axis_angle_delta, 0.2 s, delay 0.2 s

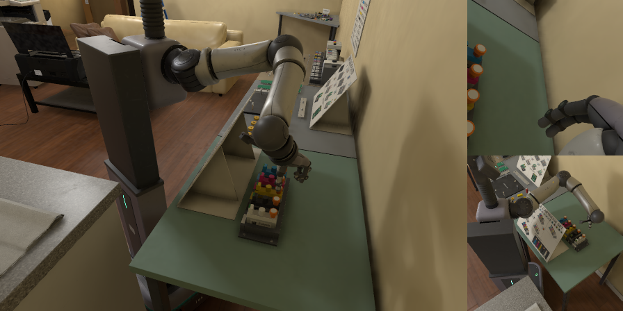R 65 -558 1014, 0 1 -100, 99 -16 0, 59, tips 13 3 105, 20 75 105, 5 75 106, -8 34 55. Base. Camera -425 -857 1465, 58 60 -56, 73 -69 2

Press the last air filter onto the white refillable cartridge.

done
